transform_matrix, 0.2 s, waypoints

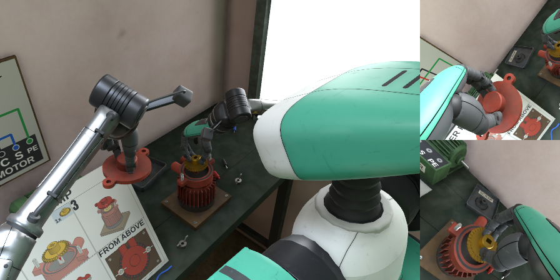R 498 -100 956, 0 -1 -100, 97 24 0, 17, tips 15 32 124, 24 64 126, 6 62 125, -10 42 56, -22 42 51. L 436 137 1128, 1 0 -100, -95 30 -1, 31, tips 16 -25 124, 24 -71 126, 5 -70 125, -10 -43 56, -22 -42 51. Base. Camera -48 386 1584, 57 -55 -61, -69 -72 2
right matrix: -0.243 0.970 -0.003 0.498 0.970 0.243 -0.007 -0.100 -0.006 -0.005 -1.000 0.956; gripper: 0.017; thumb: 0.015 0.032 0.124; index: 0.024 0.064 0.126; middle: 0.006 0.062 0.125; ring: -0.010 0.042 0.056; little: -0.022 0.042 0.051
left matrix: -0.298 -0.955 0.007 0.436 -0.955 0.298 0.003 0.137 -0.005 -0.006 -1.000 1.128; gripper: 0.031; thumb: 0.016 -0.025 0.124; index: 0.024 -0.071 0.126; middle: 0.005 -0.070 0.125; ring: -0.010 -0.043 0.056; little: -0.022 -0.042 0.051
base: 0.000 0.000 0.000

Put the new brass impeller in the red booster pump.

right matrix: -0.242 0.970 -0.003 0.497 0.970 0.242 -0.005 -0.101 -0.004 -0.004 -1.000 0.955; gripper: 0.002; thumb: 0.017 0.046 0.119; index: 0.022 0.056 0.123; middle: 0.006 0.056 0.122; ring: -0.010 0.043 0.056; little: -0.022 0.042 0.050
left matrix: -0.298 -0.955 0.008 0.436 -0.955 0.298 0.003 0.137 -0.006 -0.007 -1.000 1.130; gripper: 0.016; thumb: 0.019 -0.058 0.112; index: 0.021 -0.053 0.120; middle: 0.006 -0.055 0.119; ring: -0.010 -0.044 0.055; little: -0.021 -0.041 0.051
